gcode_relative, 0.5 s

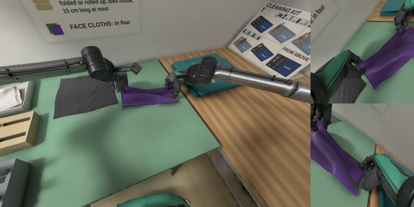R 565 -171 817, 6 10 -99, 98 19 8, 45, tips 15 16 124, 21 75 125, 4 77 125, -13 75 122, -28 76 109. L 573 39 836, -4 -4 -100, -98 22 3, 0, tips 16 -45 122, 20 -59 125, 3 -58 125, -13 -52 122, -27 -54 109. Base. Head -10 38. Camera 173 -15 1216, 63 -14 -76, -17 -98 4

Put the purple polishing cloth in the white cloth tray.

T1 G91 G1 X2.1 Y0.6 Z0.9 A-0.4 B0.8 C0.1 S48.3
T1 M100 (thumb) -0.3 -5.1 0.8
T1 M100 (index) 0.0 3.9 1.2
T1 M100 (middle) 0.0 1.3 1.0
T1 M100 (ring) 0.0 3.9 0.1
T1 M100 (little) -0.1 3.7 0.0
